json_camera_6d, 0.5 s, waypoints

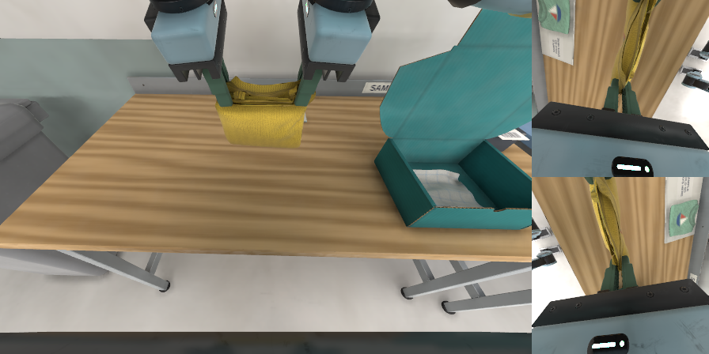R 56 -128 280, -8 34 94, 0 -94 34, 8. L -64 -129 283, 10 36 93, 1 93 -36, 8. Base. Head 0 50. Camera 401, 0 -64 -77
{"right": {"position": [0.056, -0.128, 0.280], "rotation": [-0.996, -0.028, -0.079, -0.001, -0.940, 0.342], "gripper": 0.008}, "left": {"position": [-0.064, -0.129, 0.283], "rotation": [0.995, -0.044, -0.091, 0.008, 0.934, -0.358], "gripper": 0.008}, "base": [0.000, 0.000, 0.000], "head": [0.000, 0.871]}

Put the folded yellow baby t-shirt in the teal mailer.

{"right": {"position": [0.056, -0.128, 0.280], "rotation": [-0.996, -0.028, -0.080, 0.000, -0.940, 0.340], "gripper": 0.004}, "left": {"position": [-0.063, -0.129, 0.283], "rotation": [0.995, -0.043, -0.090, 0.008, 0.934, -0.357], "gripper": 0.005}, "base": [0.003, -0.055, -0.002], "head": [0.000, 0.871]}
